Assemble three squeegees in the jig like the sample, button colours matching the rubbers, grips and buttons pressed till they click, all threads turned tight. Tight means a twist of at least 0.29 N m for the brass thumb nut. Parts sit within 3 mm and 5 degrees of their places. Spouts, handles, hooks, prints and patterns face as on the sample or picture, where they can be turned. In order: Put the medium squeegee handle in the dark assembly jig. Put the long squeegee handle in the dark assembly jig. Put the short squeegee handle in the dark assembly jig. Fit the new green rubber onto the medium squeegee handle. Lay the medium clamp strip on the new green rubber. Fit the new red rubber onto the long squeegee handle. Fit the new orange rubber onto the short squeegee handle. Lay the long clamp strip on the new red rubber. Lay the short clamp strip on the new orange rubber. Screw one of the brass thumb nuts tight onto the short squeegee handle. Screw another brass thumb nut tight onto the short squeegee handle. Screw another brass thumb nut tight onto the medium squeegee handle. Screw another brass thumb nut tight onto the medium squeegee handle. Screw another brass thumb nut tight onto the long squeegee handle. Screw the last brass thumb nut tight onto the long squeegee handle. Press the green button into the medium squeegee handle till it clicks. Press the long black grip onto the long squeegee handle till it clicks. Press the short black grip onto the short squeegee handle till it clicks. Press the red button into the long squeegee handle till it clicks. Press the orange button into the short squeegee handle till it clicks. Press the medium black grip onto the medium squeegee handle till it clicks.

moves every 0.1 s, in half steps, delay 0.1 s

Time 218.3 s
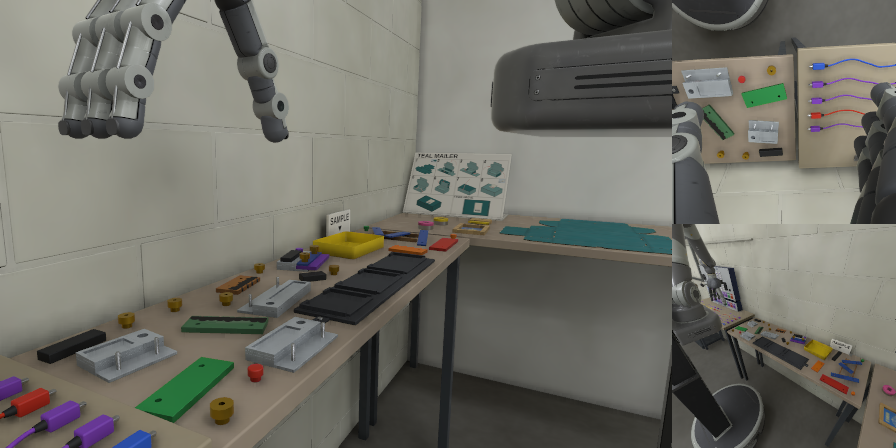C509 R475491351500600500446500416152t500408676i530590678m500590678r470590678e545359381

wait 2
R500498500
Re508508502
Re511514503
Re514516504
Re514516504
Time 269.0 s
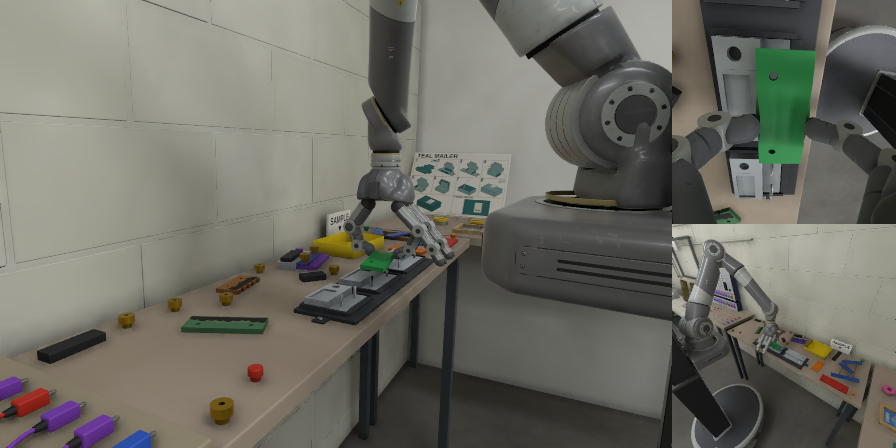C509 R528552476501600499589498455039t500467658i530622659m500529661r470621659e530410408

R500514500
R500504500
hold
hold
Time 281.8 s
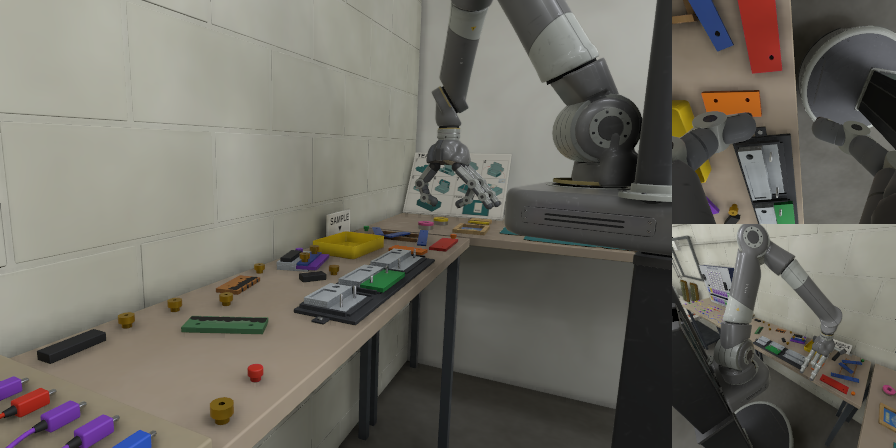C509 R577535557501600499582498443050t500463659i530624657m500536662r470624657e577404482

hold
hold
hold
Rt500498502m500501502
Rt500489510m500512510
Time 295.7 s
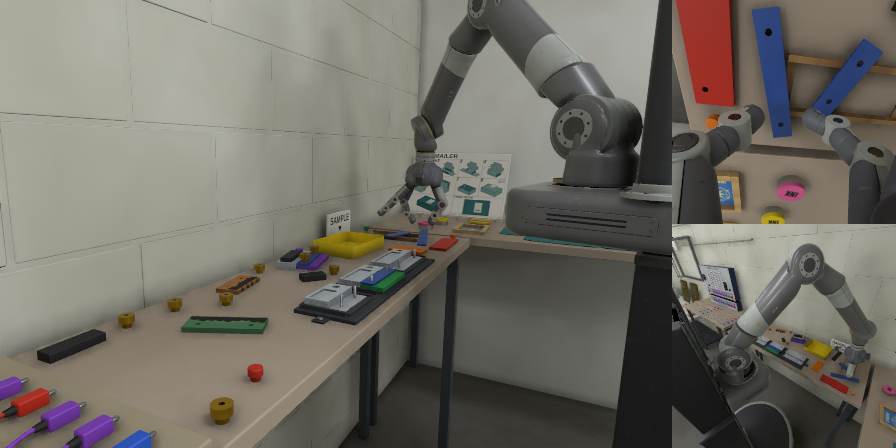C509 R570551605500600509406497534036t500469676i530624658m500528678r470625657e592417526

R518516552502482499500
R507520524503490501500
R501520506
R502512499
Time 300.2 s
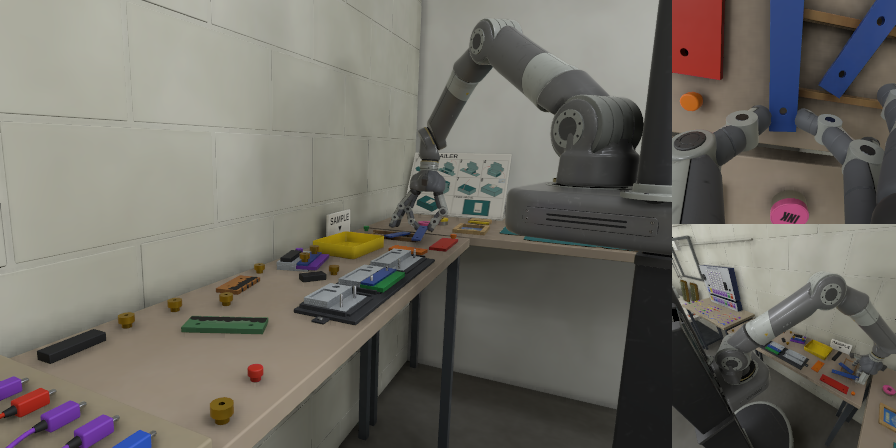C509 R574559615492599489407497537021t500476675i530595676m500520678r470595676e599433544

R498500504492530502500
R499504505495526503500
R499510503497520502500
R501516502498510501500
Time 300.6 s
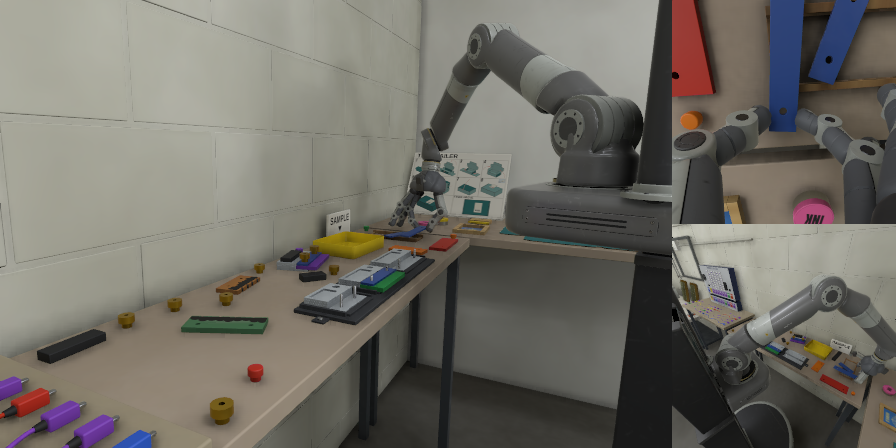C509 R573559616488598487417497556021t500476675i530595676m500520678r470595676e598435545

R500522500
R500514500
R500504500500500500500
hold
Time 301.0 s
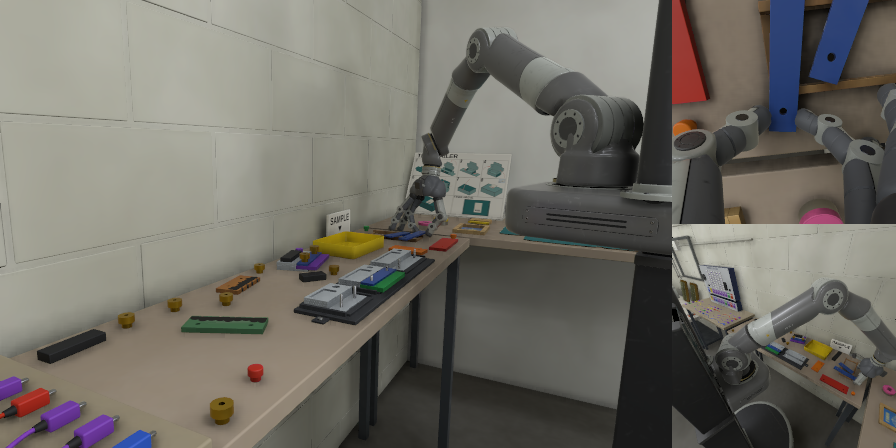C509 R573563616487598487419497558021t500476675i530595676m500520678r470594676e598437546

hold
Rt500509497m500487496
Rt500499500m500499500
Rt500498500m500501500
Rt500497500m500502499
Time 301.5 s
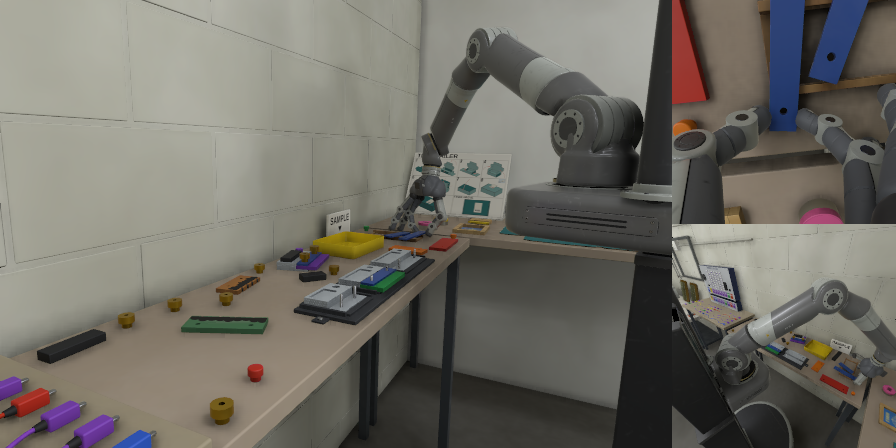C509 R573563616487598487419498558023t500475675i530595676m500521678r470594676e597438546

Rt500497500m500503499
Rt500495500i500508496m500506500r500509496
Rt500495500i500517491r500517491
Ri500517490r500517490
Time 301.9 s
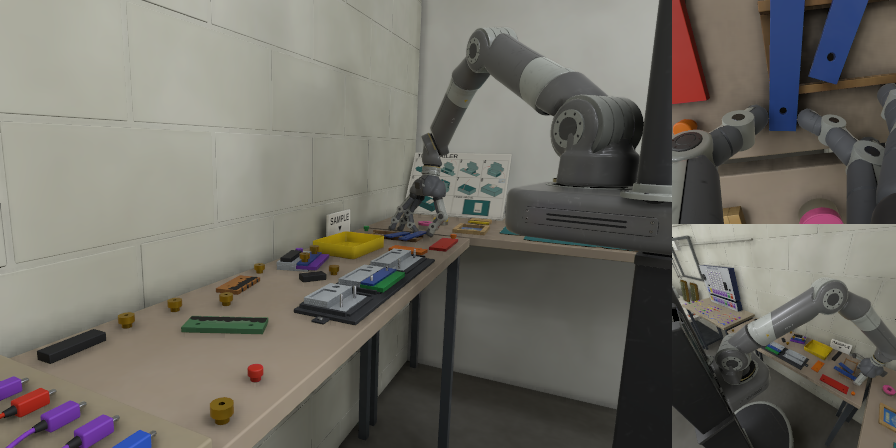C509 R573563616487598487419498558030t500472676i530597676m500525678r470596676e598438546

Ri500514490m500502500r500515490
Rr500514490
R500496500i500508494r500511491
R500486500r500507494
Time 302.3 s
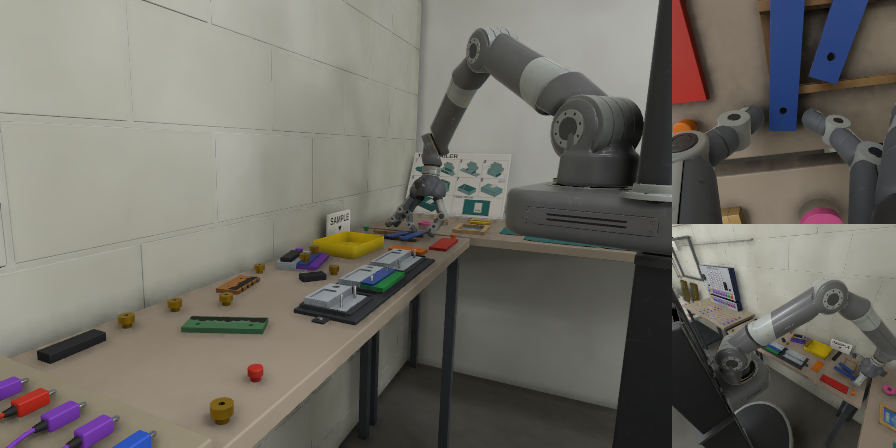C509 R573563616487598487419497558037t500468676i530611668m500528678r470615665e598438546

R500474500t500501500i500507494
R500460500i500505496r500502498
R499458498i500505496
R499470498i500509492
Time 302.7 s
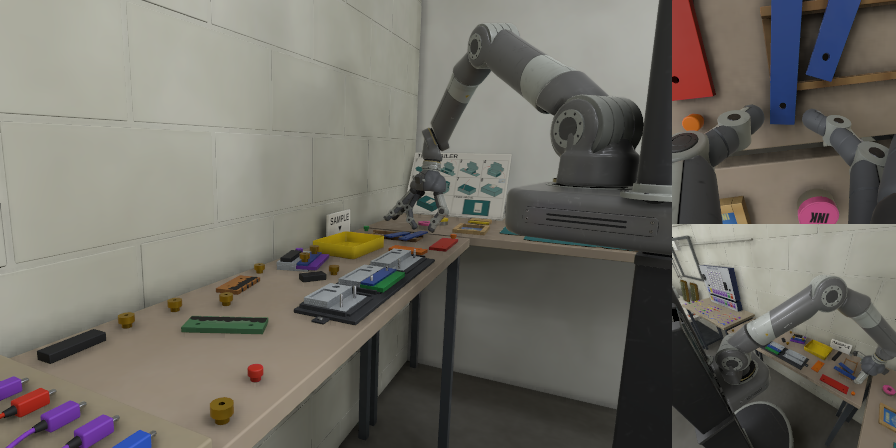C509 R573557616487598487419497558037t500468676i530617664m500529678r470624658e598435545

R500482500i500505496
Ri500504496
Ri500502498
hold
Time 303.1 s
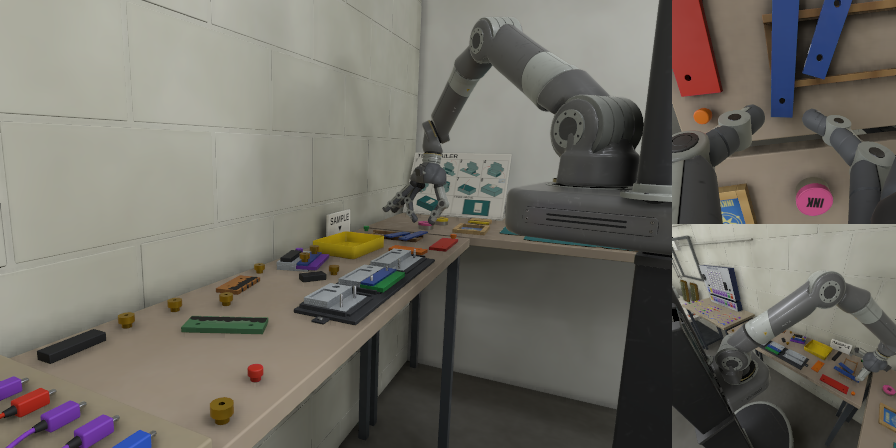C509 R573553616487598487419497558037t500469676i530623658m500529678r470624657e598432543

hold
Rt500497501m500503501
Rt500483506m500518505
Rt500460506m500538505
Rt500447500m500552499
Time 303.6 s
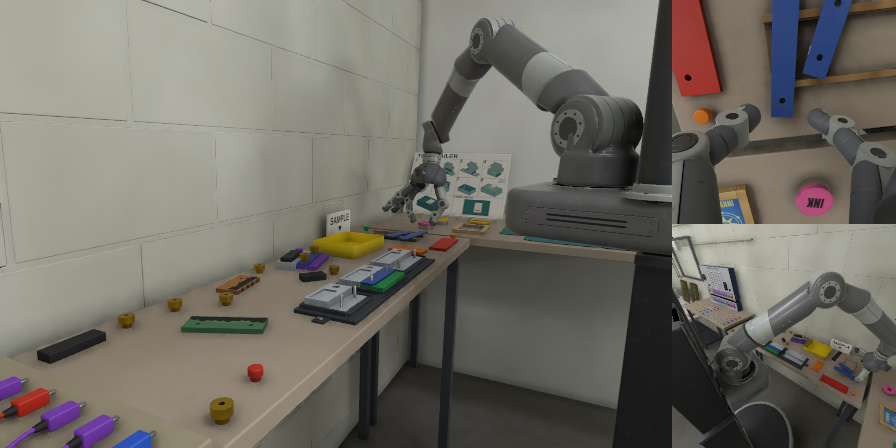C509 R573553616487598487419498558046t500465677i530625657m500534680r470624657e598433543

Rt500454495m500544495
Rt500470493
Rt500487496
Rt500495498
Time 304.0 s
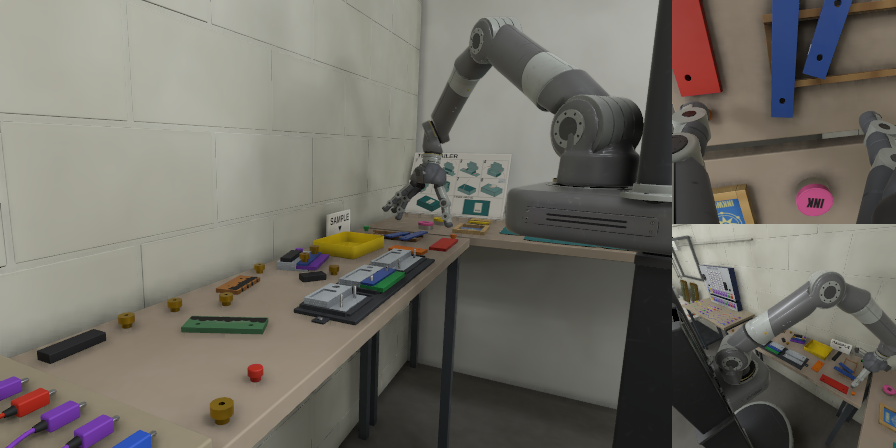C509 R573553616487598487419498558152t500410677i530625657m500589679r470624657e598433543

Rt500498499
R500494500t500507499m500492500
R500484500t500511500m500488500
R501478497499508498500t500511499m500489499
